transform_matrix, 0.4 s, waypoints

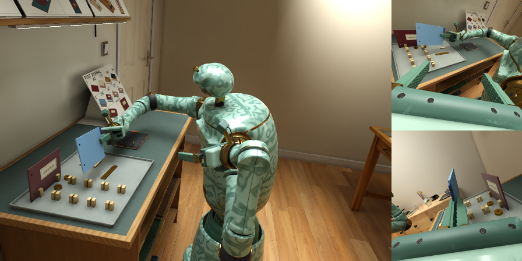R 603 0 136, 34 94 8, 92 -31 -25, 3. L 301 308 245, 46 -83 -32, -87 -49 1, 110. Base. Camera 519 1095 632, -23 -90 -37, -97 21 11
right matrix: 0.214 0.916 0.339 0.603 -0.156 -0.311 0.938 0.000 0.964 -0.254 0.076 0.136; gripper: 0.003
left matrix: 0.164 -0.872 0.461 0.301 -0.269 -0.489 -0.829 0.308 0.949 0.012 -0.315 0.245; gripper: 0.110
base: 0.000 0.000 0.000

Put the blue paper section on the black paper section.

right matrix: 0.581 0.727 0.367 0.546 -0.348 -0.186 0.919 -0.153 0.736 -0.661 0.145 0.147; gripper: 0.000
left matrix: 0.164 -0.872 0.462 0.301 -0.270 -0.490 -0.829 0.308 0.949 0.011 -0.316 0.245
